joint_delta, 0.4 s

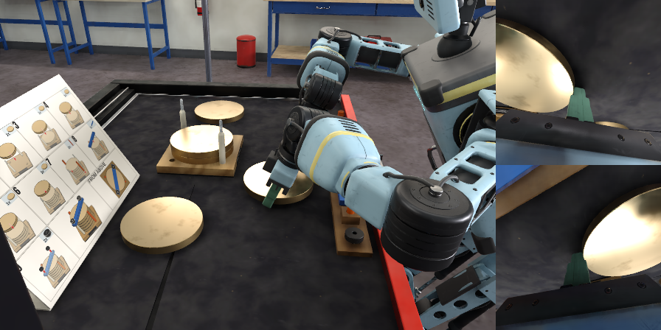R joints 129 -1 -96 94 80 -88 101, 481 82 23, 36 -5 -93, 10 100 -1, 0. L joints 122 62 -89 124 75 -80 58, 500 269 18, 37 -4 -93, 9 100 0, 0. Torso joints 388. Base. Camera 393 983 528, 18 -85 -50, -98 -21 -1

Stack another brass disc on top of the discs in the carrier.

R554502571480543468466500 L586482537481601457481500 T498 B500500500
